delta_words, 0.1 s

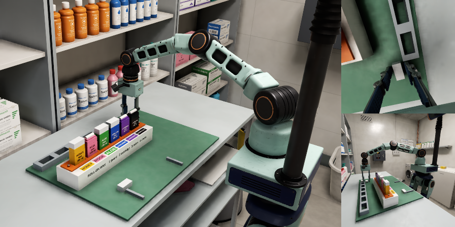R -127 810 1580, 0 100 0, -86 0 51, 41. Base. Camera 847, 3 44 90, 100 -6 0

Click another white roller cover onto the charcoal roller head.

R right 0 close 40
